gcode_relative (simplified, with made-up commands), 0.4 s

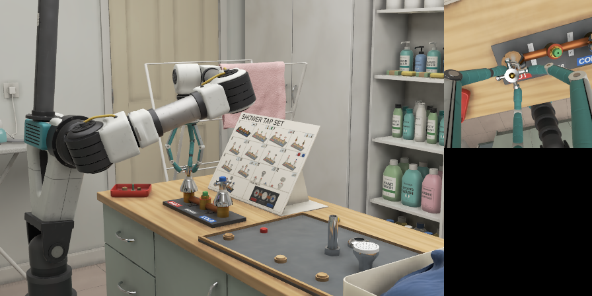R 482 27 1007, 0 0 -100, -74 -67 0, 41, tips 0 -28 198, 23 13 199, -23 13 199. Base. Camera -575 -1607 1430, 58 79 -18, 81 -59 -1

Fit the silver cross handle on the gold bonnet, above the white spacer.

G91 G1 X-0.1 Y0.0 Z-2.3 A0.0 B0.0 C0.0 S25.8
M100 (thumb) 0.0 -4.3 1.7
M100 (index) 4.0 2.2 1.0
M100 (middle) -2.6 3.3 1.0
